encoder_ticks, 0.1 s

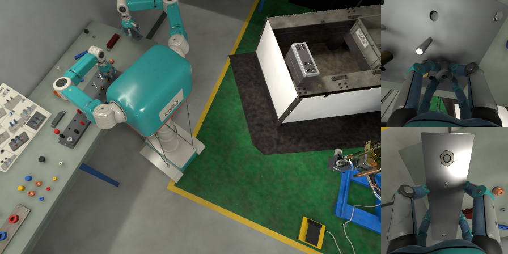R joints 78 63 -69 93 94 -90 2, 497 -300 140, -1 0 -100, 72 70 -1, 53, tips 0 -35 123, 34 0 122, 0 32 123, -31 0 122. L joints 83 22 -78 85 -96 83 63, 438 8 51, -1 -2 -100, 96 -28 0, 24, tips 0 18 122, 18 0 122, 0 -19 123, -19 0 122. Torso joints 455. Base. Camera -574 390 1298, 25 -31 -92, -79 -62 -1
2934,2770,1261,3109,3116,1028,2068,53,0,-35,123,34,0,122,0,32,123,-31,0,122,2989,2300,1161,3019,959,2990,2765,24,0,18,122,18,0,122,0,-19,123,-19,0,122,455,0,0,2048

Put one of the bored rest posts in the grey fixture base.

2935,2770,1261,3109,3117,1028,2068,38,0,-29,121,28,-3,121,3,29,122,-30,-3,122,2989,2300,1162,3019,960,2990,2765,26,0,20,123,20,0,123,0,-22,123,-21,0,122,455,0,0,2048
